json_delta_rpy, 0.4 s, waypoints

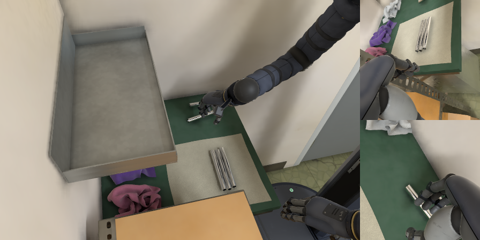R 433 -292 77, 0 0 -100, 49 -87 0, 38, tips 15 22 124, 21 74 126, 4 74 125, -12 74 122, -28 76 109. L 340 152 143, 0 0 -100, -45 89 0, 96, tips 15 12 123, 21 -106 124, 4 -106 125, -13 -107 122, -28 -104 102. Camera 713 286 818, -18 -62 -76, -96 28 -1

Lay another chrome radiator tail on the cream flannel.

{"right": {"position": {"x": -2.6, "y": -34.7, "z": -6.4}, "rotation": {"roll": -0.4, "pitch": 0.1, "yaw": -10.5}, "grip": 0.37, "thumb": {"thumb_x": -0.1, "thumb_y": 0.2, "thumb_z": 0.0}, "index": {"index_x": 0.0, "index_y": -2.2, "index_z": -0.6}, "middle": {"middle_x": 0.0, "middle_y": -0.4, "middle_z": 0.0}, "ring": {"ring_x": 0.0, "ring_y": -1.1, "ring_z": 0.0}, "little": {"little_x": 0.1, "little_y": -0.2, "little_z": 0.0}}, "left": {"position": {"x": 0.0, "y": 0.0, "z": 0.1}, "rotation": {"roll": 0.0, "pitch": 0.0, "yaw": 0.3}}}
